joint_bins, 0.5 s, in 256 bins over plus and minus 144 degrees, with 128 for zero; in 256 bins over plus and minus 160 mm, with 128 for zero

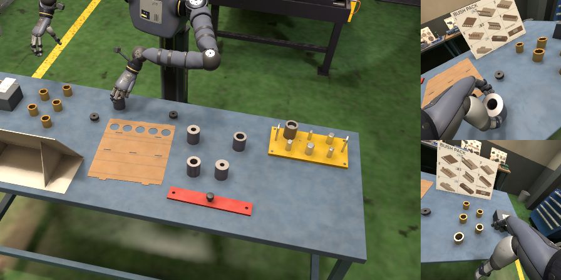R joints 86 77 -75 118 73 -65 60, 522 -307 195, 5 29 -96, 98 -18 0, 96, tips 15 -12 123, 21 106 124, 4 106 125, -13 107 122, -28 104 102. L joints 76 39 -87 114 41 -69 93, 540 58 69, 3 -31 -95, -100 -8 0, 54, tips 15 -12 125, 24 -80 125, 6 -81 126, -10 -40 66, -21 -39 60. Torso joints 684. Base. Camera 1768 1011 1371, -65 -25 -72, -41 91 5

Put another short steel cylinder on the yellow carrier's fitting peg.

128 128 128 128 128 128 128 255 128 128 128 128 128 128 128 128 128 128 128 128 128 128 128 128 128 126 127 127 130 129 90 131 100 119 127 139 125 127 138 124 128 128 126 129 128 125 127 128 128 128
